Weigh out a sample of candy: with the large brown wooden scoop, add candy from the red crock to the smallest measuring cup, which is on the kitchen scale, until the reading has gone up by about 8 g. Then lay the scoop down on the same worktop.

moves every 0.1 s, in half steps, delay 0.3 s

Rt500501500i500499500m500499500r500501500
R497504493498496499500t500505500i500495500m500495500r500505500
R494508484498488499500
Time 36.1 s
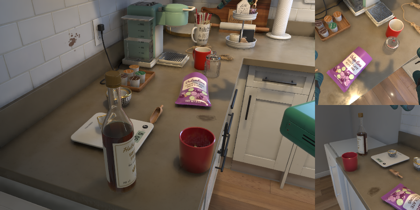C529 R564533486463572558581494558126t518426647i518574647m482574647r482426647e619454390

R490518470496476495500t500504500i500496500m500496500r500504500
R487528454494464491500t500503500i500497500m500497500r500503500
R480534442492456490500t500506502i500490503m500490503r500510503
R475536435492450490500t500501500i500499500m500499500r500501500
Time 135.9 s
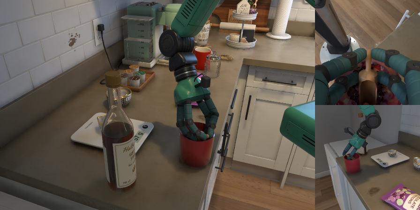C529 R530603392526581447412498453003t519493646i518512646m482519646r482483646e554490409

R506482487524500511500
R507482485516500508500
R508488484519500507500
R510494480525500509500
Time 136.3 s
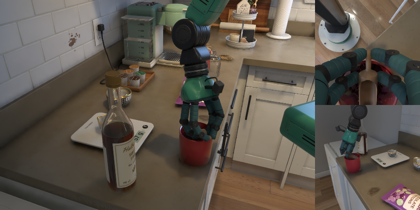C529 R531601389516593468412499453003t519493646i518512646m482519646r482483646e561479398

R508498479530502512500
R505500482532506513500t500507497i500489496m500483493
R500500486530510512500t500506497i500490496m500485494
R494500487531516510500
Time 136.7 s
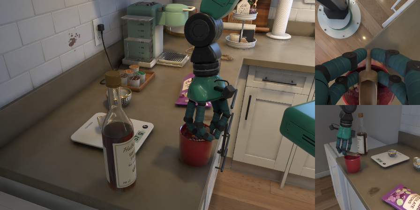C529 R533598386509598483412500453000t519494645i518509645m482519646r482483646e567473390

R494500487531518510500
R492500486530518509500
R493500488530518509500
R492502490530518509500
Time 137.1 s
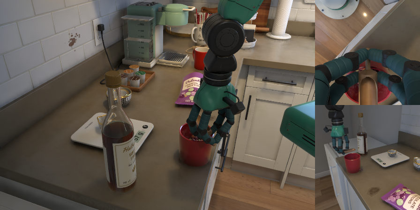C529 R533598384500600505409502460000t519496644i518507644m482518646r482482646e570470380

R491502492526514512500
R493500493521512508500
hold
R500500500503502502500
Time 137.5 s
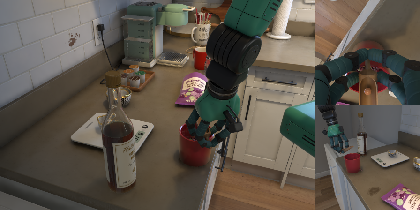C529 R531598382495596527404503472000t519496644i518507644m482518646r482482646e569471371

hold
R500500500
hold
hold
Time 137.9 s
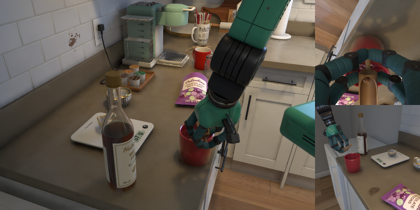C529 R530598381493593536403502477000t519496644i518507644m482518646r482483646e568472367

hold
R492500505496504500500
R482498510490508501500
R465496521483514501500
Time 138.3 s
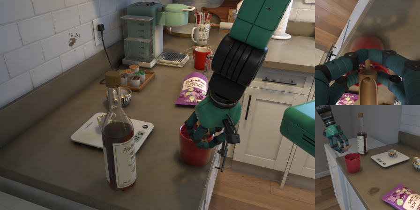C529 R530598381493593536403501477000t519496644i518507644m482518646r482483646e568472367

R453494529475520503500
R445494534469524504500
R440494535466524505500
R436494537466524505500
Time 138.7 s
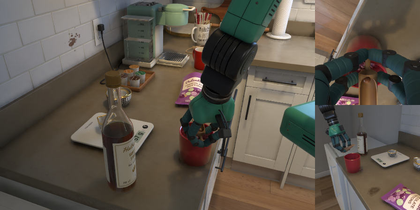C529 R526598383494595530401500483000t519496644i518507644m482518646r482482646e567473371

R434494536466526505500
R433494535466526505500
R430496536466524505500
R423500536468524506500
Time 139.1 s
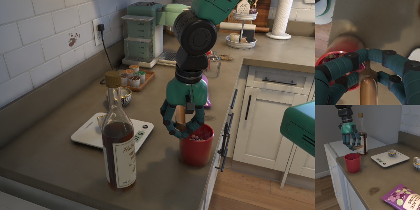C529 R514597390495600508400495502000t519496644i518507644m482518646r482482646e563475383

R415502533469524504500
R411504529473520504500
R408508525478516505500
R406510521483514504500
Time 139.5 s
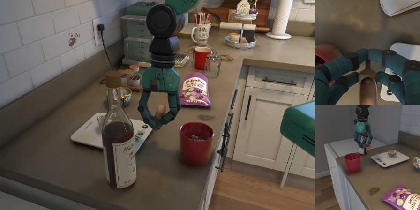C529 R498596397492598485402495522000t519496644i518507644m482518646r482482646e557482395

R406514518487510501500
R406516514489508502500
R408514510491508504500
R420512511493506503500
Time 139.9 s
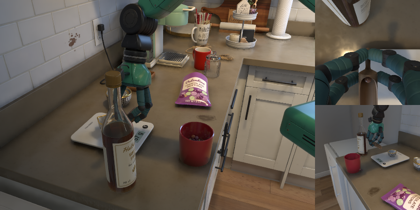C529 R478597402487594470406498534000t519496644i518507644m482518646r482483646e547496403

R433510509494504501500
R454506506496504502500
R472504503
R487500501
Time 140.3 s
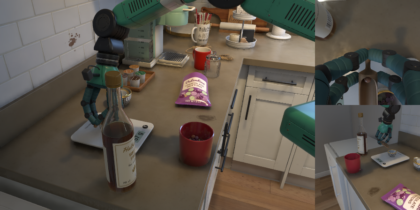C529 R459600404485592464408500539000t519496644i518507644m482518646r482483646e537516406

R494500501
hold
hold
hold
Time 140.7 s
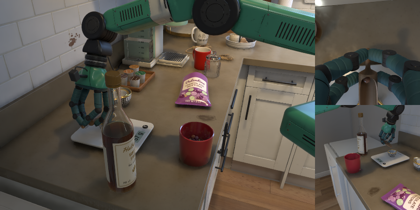C529 R452601405484591463409500541000t519496644i518507644m482518646r482483646e533528407

hold
R502498504492500505500
R503498507483500508500
R506496513476498511500
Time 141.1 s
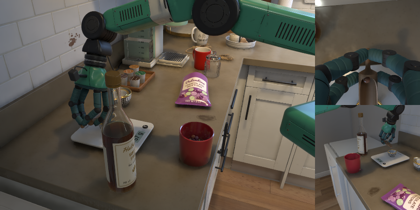C529 R452601405483591463409500541000t519496644i518507644m482518646r482483646e533528407

R506496513470498514500
R508494514466498516500
R509490515466498516500
R508486517466500516500
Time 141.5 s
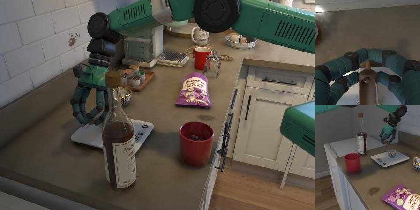C529 R453600406479586453408500540000t519496644i518507644m482518646r482483646e535528411

R507484519467500515500
R507484519470500514500
R507488519471500512500
R508488517473500513500
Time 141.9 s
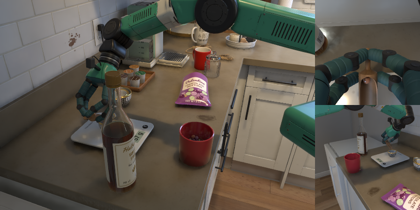C529 R454598408471569434408499540000t519496644i518507644m482518646r482483646e538530420

R510492518473500513500
R510492518474500512500
R509496520474500512500
R508496517476500511500
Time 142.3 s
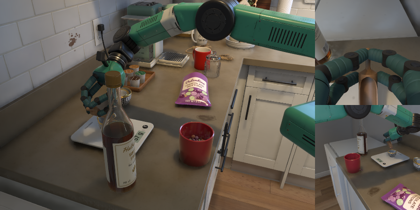C529 R455594412465550421408499540000t519496644i518507644m482518646r482483646e540537427

R508498514481500507500
R505498508488500504500
hold
hold
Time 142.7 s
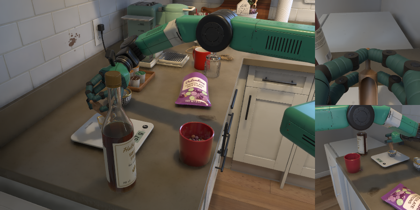C529 R457592416461532413409498540000t519496644i518507644m482518646r482483646e542547432

hold
hold
R498488499
R502474501503500499500
R513468509510500495500
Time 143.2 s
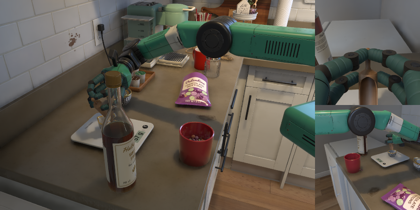C529 R458592417461526412409499540000t519496644i518507644m482518646r482483646e542551433

R525470516520500491500
R535482523529498488500
R540496526533498485500
R541504529534500484500
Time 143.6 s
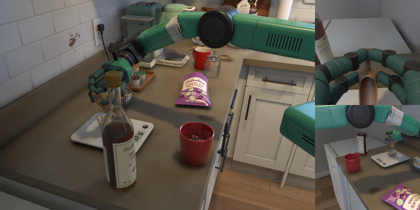C529 R459587418461532413409499541000t519496644i518507644m482518646r482483646e543544434

R539506527534500484500
R540504526533500485500
R539504525533500485500
R539504525534498484500
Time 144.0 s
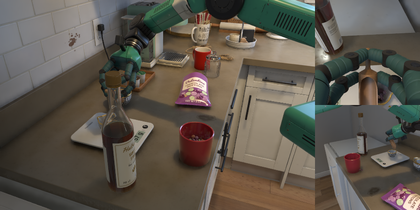C529 R468587424466554423408499540000t519496644i518507644m482518646r482483646e546525433

R540506526534498484500
R540506526534500484500
R539506525533500485500
R532504520526500488500
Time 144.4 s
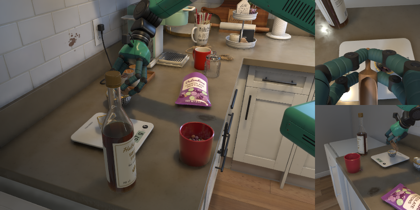C529 R476589430473574439408499539000t519496644i518507644m482518646r482483646e550512431

R524504515520500491500
R513502509512500493500
hold
hold
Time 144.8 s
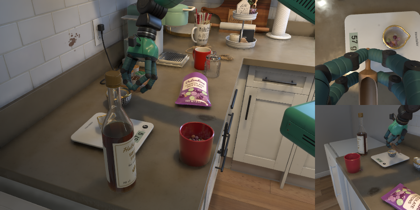C529 R484590435480587455408499539000t519496644i518507644m482518646r482483646e553502427

hold
R507508504503498499500
R518518509503496499500
R534532517503492499500
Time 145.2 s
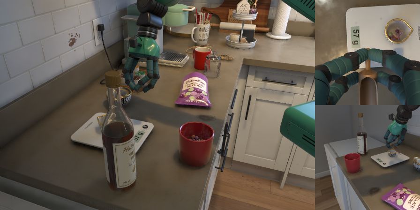C529 R485590436482590459408500539000t519496644i518507644m482518646r482483646e554501425

R549546524504490498500
R558556528507488497500
R561560527507488497500
R550560522507490497500
